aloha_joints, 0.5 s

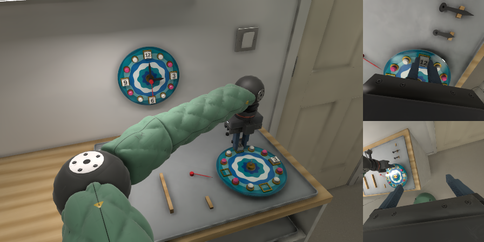R joints 6 103 17 121 106 -81 46, 596 -507 351, 36 10 -93, -17 -97 -17, 110. L joints 89 6 -92 81 -91 88 -118, 788 -214 55, 0 1 -100, -21 -98 -1, 21. Torso joints 605. Camera 329 244 583, 73 -38 -57, -47 -88 -2
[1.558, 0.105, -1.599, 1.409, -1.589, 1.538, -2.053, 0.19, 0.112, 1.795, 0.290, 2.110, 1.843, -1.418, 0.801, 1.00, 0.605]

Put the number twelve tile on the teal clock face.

[1.550, 0.105, -1.605, 1.409, -1.596, 1.530, -2.052, 0.00, 0.112, 1.795, 0.290, 2.110, 1.843, -1.419, 0.802, 1.00, 0.605]
